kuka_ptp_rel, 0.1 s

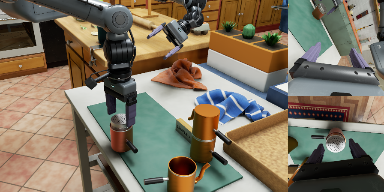R joints 99 23 -118 80 -67 12 67, 559 -173 922, 0 -1 -100, -99 16 0, 80. L joints 59 58 -64 93 -65 49 -105, 451 179 1029, -22 -90 -37, -70 -11 70, 94. Torso joints 432. Base. Camera 1038 -688 1368, -53 70 -47, 79 61 0

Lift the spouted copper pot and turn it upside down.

R: PTP_REL {A1 0.65, A2 0.12, A3 0.01, A4 0.26, A5 -0.30, A6 0.39, A7 -1.44}
L: PTP_REL {A1 1.30, A2 -2.02, A3 -0.13, A4 -1.59, A5 -1.87, A6 0.24, A7 3.34}
